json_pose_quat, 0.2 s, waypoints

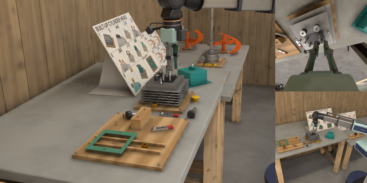R 541 551 119, -1 0 -100, -26 -97 0, 15. Base. Camera 205 1755 446, 35 -88 -32, -94 -35 -4
{"arm": {"position": [0.541, 0.551, 0.119], "rotation": [0.000, 0.991, -0.132, -0.004], "gripper": 0.015}, "base": [0.000, 0.000, 0.000]}

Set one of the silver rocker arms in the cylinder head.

{"arm": {"position": [0.534, 0.570, 0.139], "rotation": [0.000, 0.972, -0.234, -0.004]}, "base": [0.000, 0.001, 0.000]}
